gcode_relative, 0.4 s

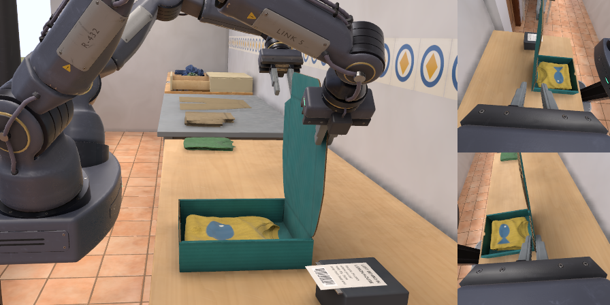R 568 -156 284, 8 70 -71, 99 -11 0, 8. L 582 189 333, -1 -71 -70, -100 2 0, 30. Base. Camera 274 -937 458, 14 96 -25, 99 -14 3

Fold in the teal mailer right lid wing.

T1 G91 G1 X-8.5 Y2.6 Z0.2 A0.0 B0.1 C-13.7 S5.3
